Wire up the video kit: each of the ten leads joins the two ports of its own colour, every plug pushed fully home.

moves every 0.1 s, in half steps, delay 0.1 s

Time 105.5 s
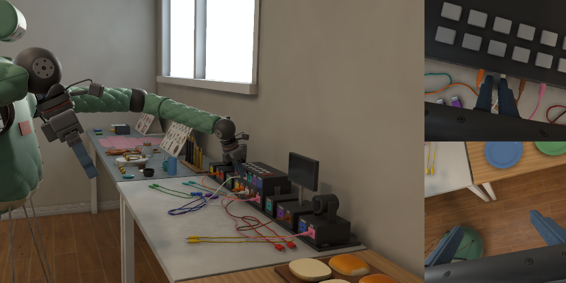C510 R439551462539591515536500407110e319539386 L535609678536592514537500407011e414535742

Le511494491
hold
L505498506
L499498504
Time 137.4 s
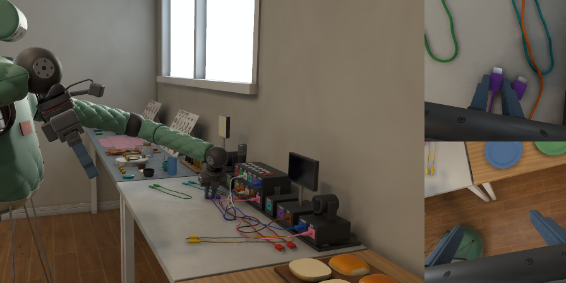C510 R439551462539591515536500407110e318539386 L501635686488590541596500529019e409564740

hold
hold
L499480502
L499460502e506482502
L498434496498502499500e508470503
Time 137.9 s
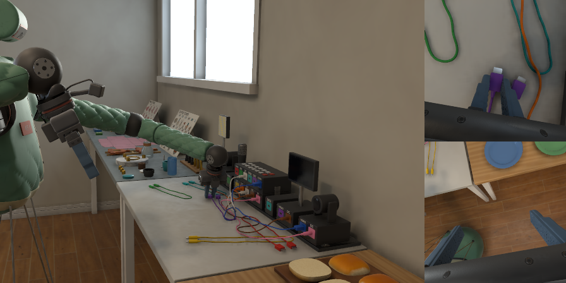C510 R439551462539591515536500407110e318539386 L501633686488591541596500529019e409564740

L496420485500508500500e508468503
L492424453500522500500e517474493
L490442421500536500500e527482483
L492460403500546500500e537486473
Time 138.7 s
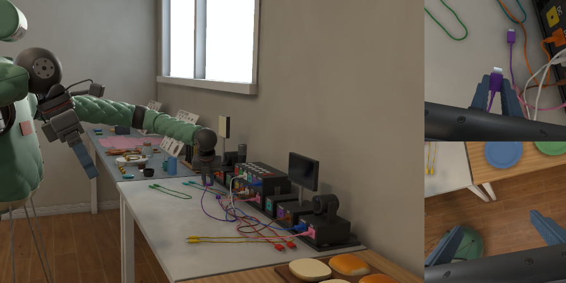C510 R439551462539591515536500407110e318539386 L500613657508590542598499481019e418554735

L526484393500550500500e555492444
L533488393500550500500e555492441
L542488394498550499500e555490438
L548490399498550499500e551494436
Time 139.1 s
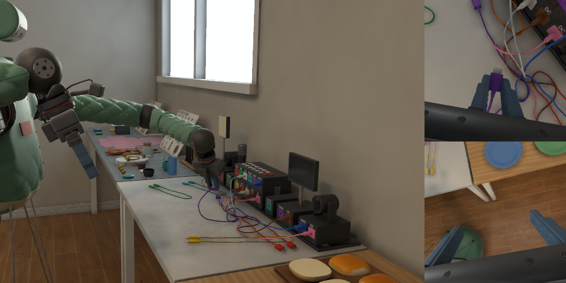C510 R439551462539591515536500407110e318539386 L506610633523590536585500447019e429552724

L555494404500550500500e550492435
L566496412500548500500e548494431
L577498417498548499500e544496433
L586500429498546499500e539498437
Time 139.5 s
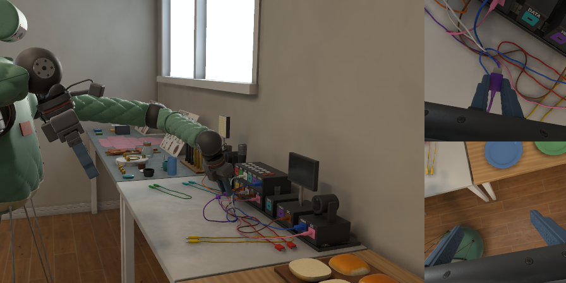C510 R439551462539591515536500407110e318539386 L517609615532590528564501423019e439550711

L593506444498542499500e535504439
L596520466498532499500e529510442
L594536486498520499500e524518446
L578550505500510497500e518526454
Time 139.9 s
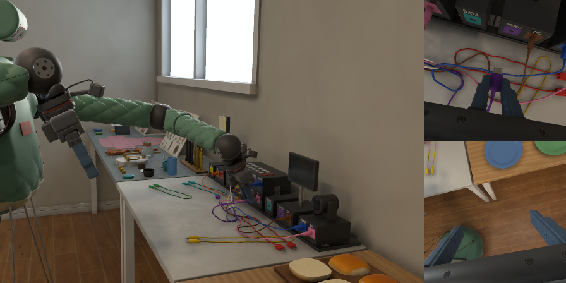C510 R439551462539591515536500407110e318539386 L539613602539591516537500407019e446549699

L560558516e511532464
L540548519
L527532517
L513516509
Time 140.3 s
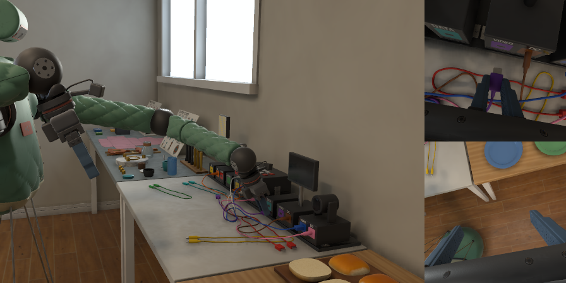C510 R439551462539591515536500407110e318539386 L551624604540590515534500406019e448554693

hold
hold
hold
hold
L513498509499500502500
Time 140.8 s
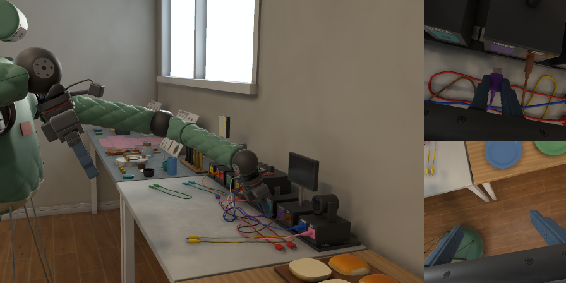C510 R439551462539591515536500407110e318539386 L552625605540590515535500406019e448555692

L527498514
L531496515
L529496514
L525496513
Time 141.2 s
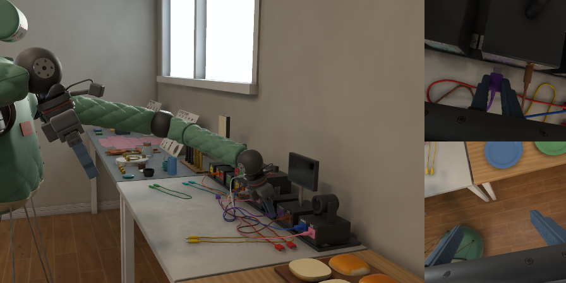C510 R439551462539591515536500407110e318539386 L557625607539591514534500406019e449556690

L517496510
L517498510e507502480
L519498511e507500480
L517498510500500497500e507500483
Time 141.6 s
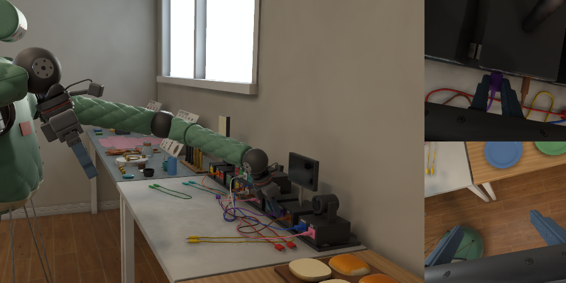C510 R438551462540591515536500407110e318539386 L561625608539591514534500406019e450556688

hold
hold
hold
L513498509
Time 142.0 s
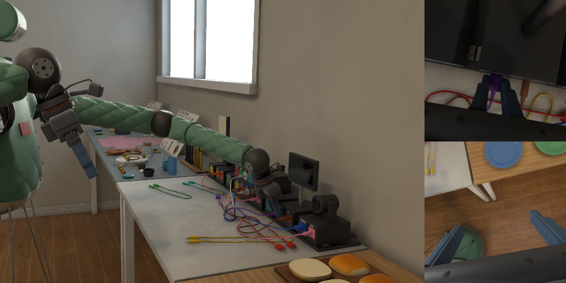C510 R439551462539591515536500407110e319539386 L562625608538591514535500406019e450555687

L516498509
hold
hold
L517498510
L519498511
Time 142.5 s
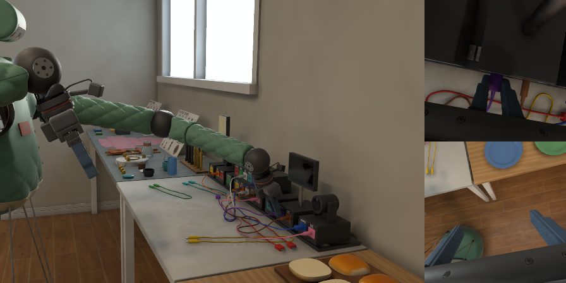C510 R439551462539591515536500407110e319539386 L562625608538592514535500406019e450555687

hold
hold
L511498508
L504498505
L499498504
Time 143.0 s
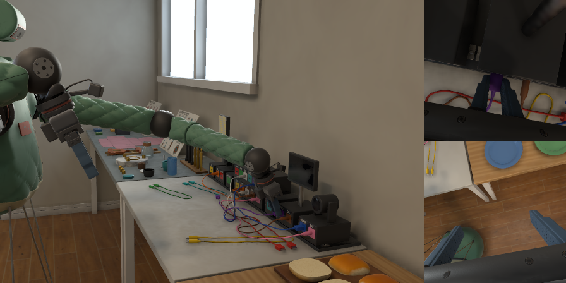C510 R439551462539591515536500407110e319539386 L562625608538592514535500406019e450555687

L498498503
hold
hold
L498498503501502498511
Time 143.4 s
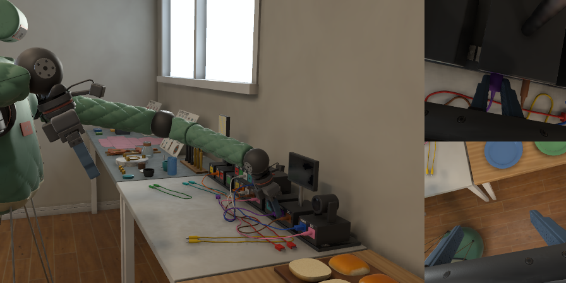C510 R439551462539591515536500407110e319539386 L562625608539591514535499406019e450555688

hold
hold
hold
L494486498
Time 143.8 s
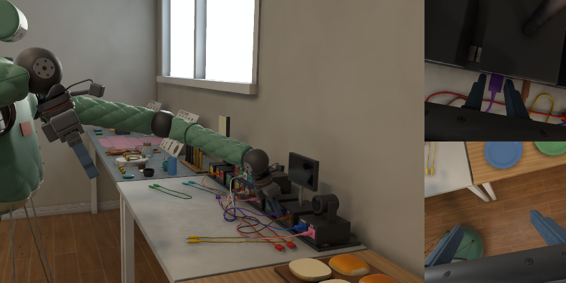C510 R439551462539591515536500407110e318539386 L562625609540591514534500406030e450555688

L488470496
L481448496
L474428496e501468508
L460414501500494500500e501456516
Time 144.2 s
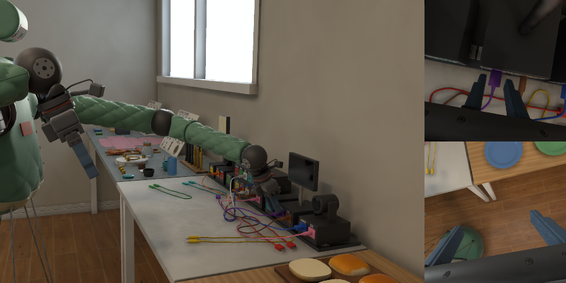C510 R439551462539591515536500407110e318539386 L560620608540591514534500406030e449553690

L445414515500486500500
L430430538499478502500
L426448565499468502500
L425470587499460502500e468488561
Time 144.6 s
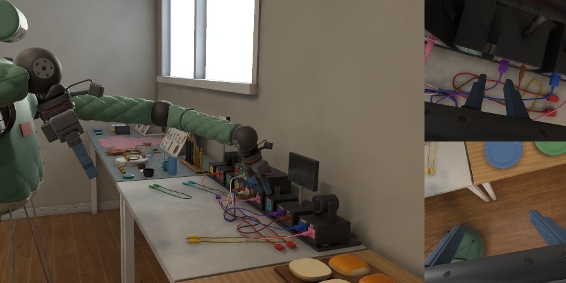C510 R439551462539591515536500407110e318540386 L549604611539591517542499409030e447545699

L431484598500454500500
L435492606502452501500
L439498609500452503500e458510558
L441498608499454502500e456506557
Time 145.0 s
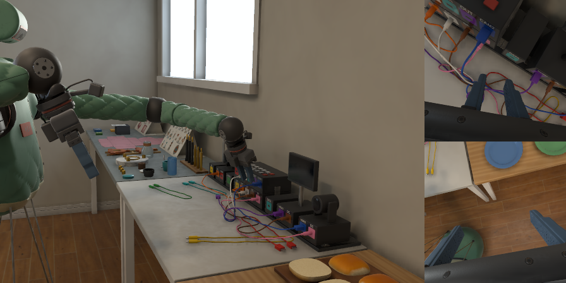C510 R439551462539591515536500407110e318540386 L535599630532591528568499426030e438543713

L441498608500454500500e459502554
Re510500497 L440502607502452501500e458506551
L441500605502452501500e452510552
L443500607499454502500e452506549
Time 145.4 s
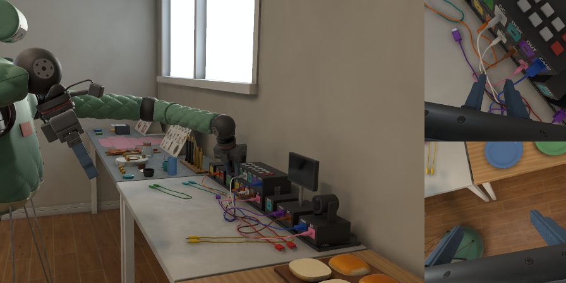C510 R439551462539591515536500407110e318540386 L523600652520591537588499453030e428544727

L444512608499454502500
L455524606502456501500
L470546597502462501500
L485568583500468500500e477530515
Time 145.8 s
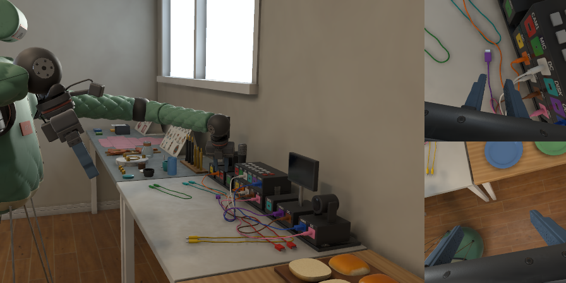C510 R439551462540591515536500407110e318539386 L512602675507591541599500485030e416546738

L495580565500476500500e485530507
L498576543500484500500
L500558520
L499536504
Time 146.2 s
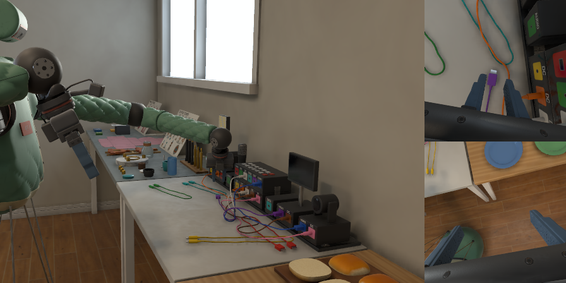C510 R439551462539591515536500407110e318539386 L511618689498591542600500504030e411552741

hold
L497500500
hold
hold
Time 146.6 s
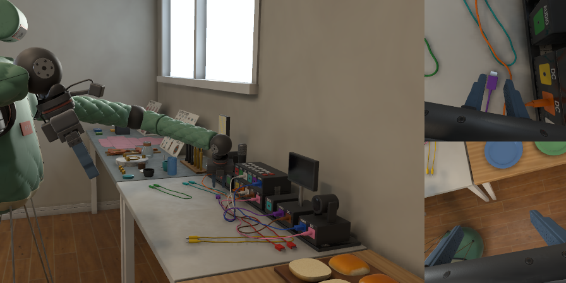C510 R439551462539591515536500407110e318539386 L511623689498591542600500504030e411555741

L497512498
L496528495500498500500
L497540493
L497542493500498500500e515518483
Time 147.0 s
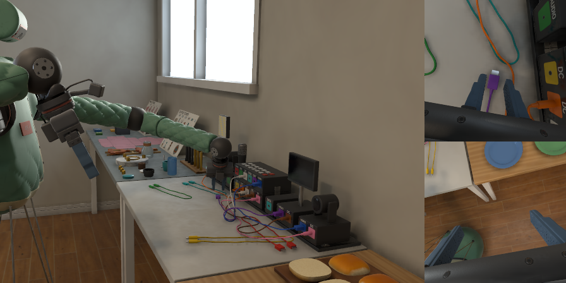C510 R439551462539591515536500407110e318539386 L511627689498591542600500505030e411557740

L497538498
L497528500
L497514500
hold
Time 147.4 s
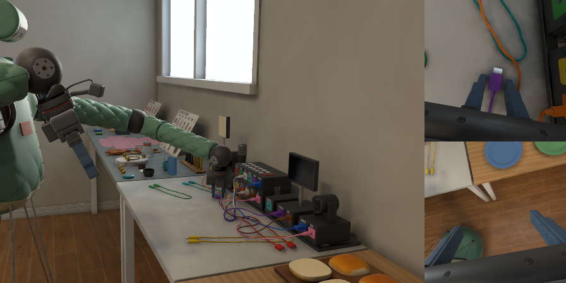C510 R439551462539591515536500407110e318539386 L510635688497591542600500506030e412560739

hold
L499498502500500500470
hold
hold
hold
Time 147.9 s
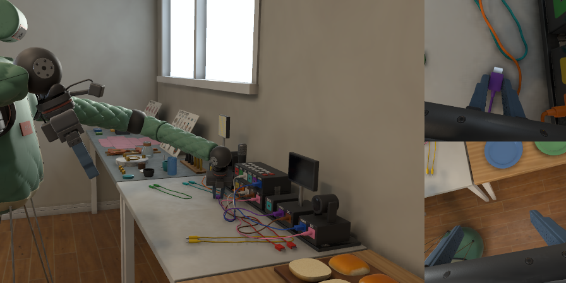C510 R439551462539591515536500407110e318539386 L510635688498591542600500506019e412560739

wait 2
L499482502
L499462502
L499436502
L497422500e505470504
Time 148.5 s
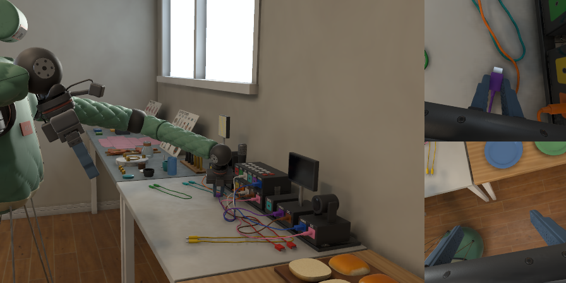C510 R439551462539591515536500407110e318539386 L511632688498591542600500505019e412559739

L498414499e508460503
L502412494500506500500
L513420475500528500500
L522434452500552500500
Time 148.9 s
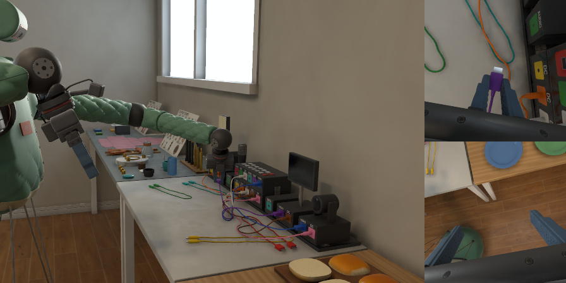C510 R439551462539591515536500407110e318539386 L511615687499591542600500504019e412551741

L530452438500568500500e522470486
L533468430500576500500
L534478429499576502500
L534484426497578500500
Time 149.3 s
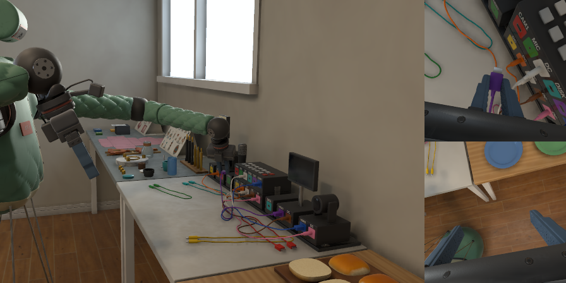C510 R439551462539591515536500407110e318539386 L517604675517591539592500460019e415545739

L536488427498578499500e519490484
L536496430498576499500e520492482
L540512445500564500500e522502479
L541530463500548500500
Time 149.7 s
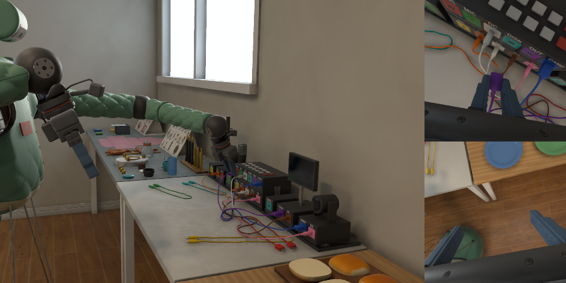C510 R439551462539591515536500407110e318539386 L525602659534591524556501417019e418543737

L537534487498526499500
L526524504
L514512508500502500500
hold
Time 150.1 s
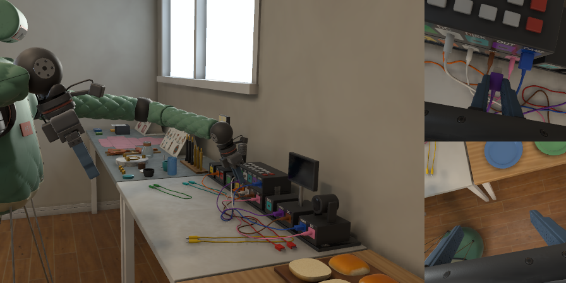C510 R439551462539591515536500407110e318539386 L533609655538591515536500407019e421546734

L499496502500500500500
hold
L500498503
L511498505
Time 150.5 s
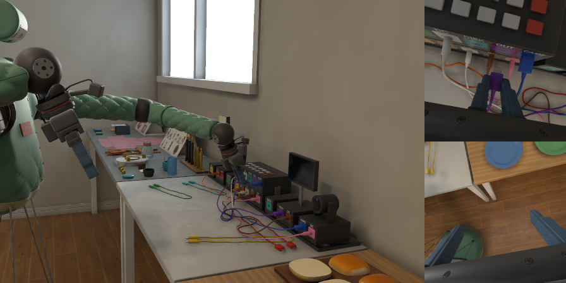C510 R439551462539591515536500407110e318539386 L534609655538591515535501406019e421546734

L525498510
L529496514498500499500
L529496514
L522496511
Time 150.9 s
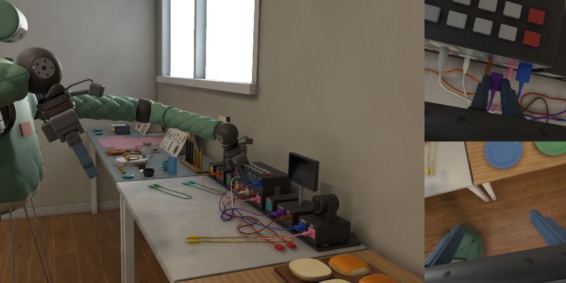C510 R439551462539591515536500407110e318539386 L538609657538591515536500407019e423546732

L517498510501502498500
L517498510
L519498511e512498487
L517500510e511496488
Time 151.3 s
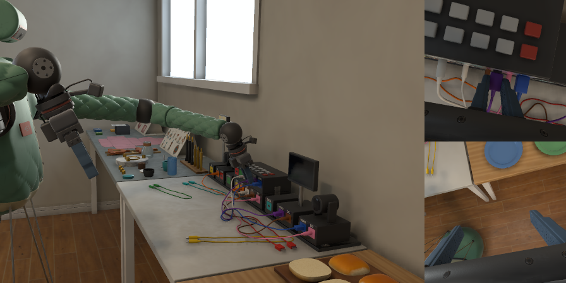C510 R438551462540591515536500407110e318539386 L542609658538591514534500406019e424546731

hold
L510500507501500496500
hold
hold
L511498508
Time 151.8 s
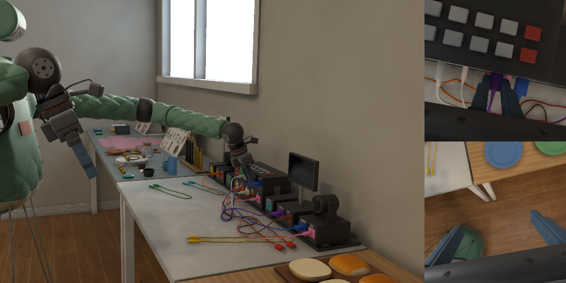C510 R439551462539591515536500407110e318539386 L543609658538592514535500406019e425546730

L516498509
hold
L514500508
L508500506
L502500504
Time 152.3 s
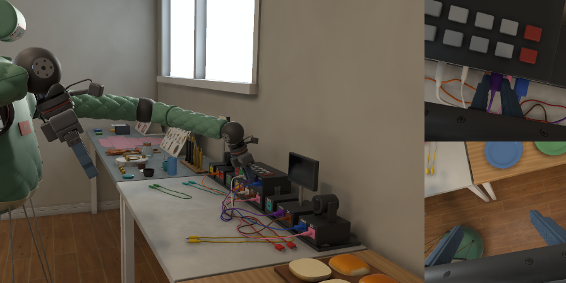C510 R439551462540591515536500407110e319538386 L543609658537592514535500406019e425546730

L500498503
L497498500
hold
L497498500
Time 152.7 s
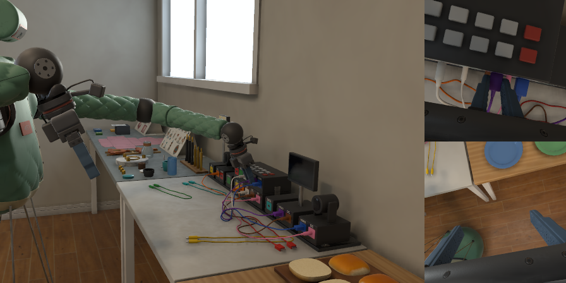C510 R439551462539591515536500407110e318539386 L543609658538591515535500406019e424546730

hold
hold
L497498500500500500511
hold
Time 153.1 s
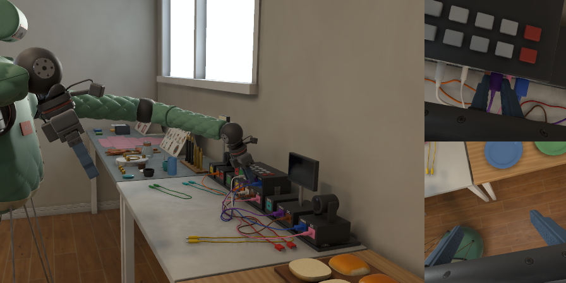C510 R439551462539591515536500407110e318539386 L543609658539591515535500406019e424546731

hold
hold
L496494502
L490482500
L480468498
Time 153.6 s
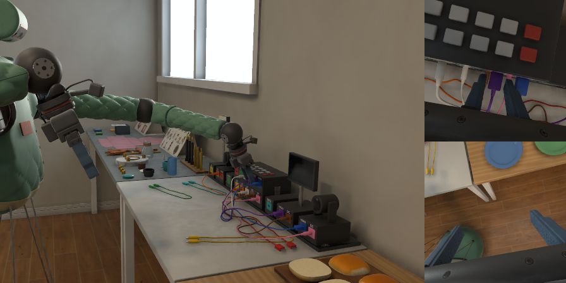C510 R439551462539591515536500407110e318539386 L542609658539591515535500406030e424546731

L462454505500492500500
L449448520500480500500
L443466552498462499500e471484531
L440490580498448499500e467492533
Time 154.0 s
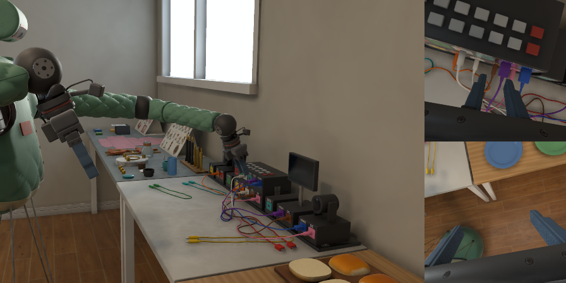C510 R439551462539591515536500407110e318539386 L534600661538591519544500410030e421543735

L438504596499442502500
L440506597499440502500
L439508599500438500500
L438510596502440501500e463506527
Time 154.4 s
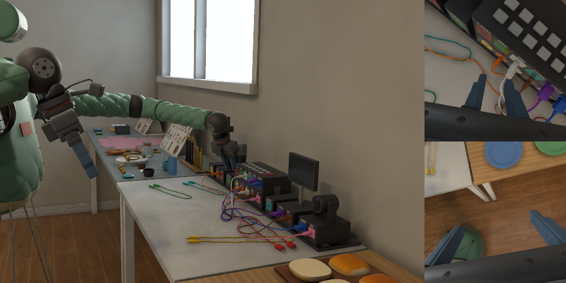C510 R439551462539591515536500407110e318539386 L522601680527591531578499437030e411542743

L439512594502440501500e464502526
L440512597500438500500e461504526
L439516594500440500500
L439516594499440502500
